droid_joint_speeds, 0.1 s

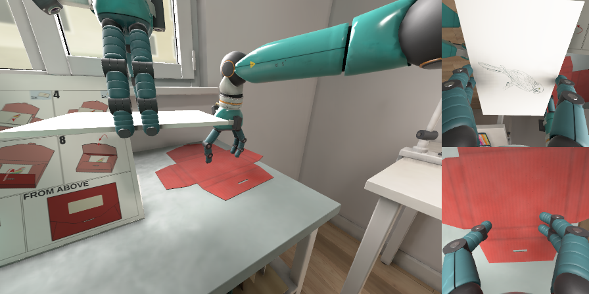R joints 100 30 -70 63 -104 75 -70, 634 -5 785, 17 12 -98, 57 -82 0, 80, tips 0 -50 146, 12 48 147, -12 48 147. L joints 111 61 -68 120 -79 93 107, 412 110 939, -1 0 -100, 92 39 -1, 126, tips 0 78 144, 12 -76 145, -12 -76 146. Torso joints 402. Base. Head 0 20. Camera 191 0 970, 94 0 -34, 0 -100 0

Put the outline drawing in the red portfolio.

[-0.35, -0.17, 0.73, 0.02, -0.59, 0.41, -0.13, 0.36, 0.000, 0.000, 0.000, 0.000, 0.000, 0.000, 0.000, 0.000, 0.000, 0.00, 0.00, 0.00, 0.00, 0.00, 0.00, 0.00, 0.04, 0.000, 0.000, 0.000, 0.000, 0.000, 0.000, 0.000, 0.000, 0.000, -0.002, 0.000, 0.000, 0.00, 0.00, 0.00]
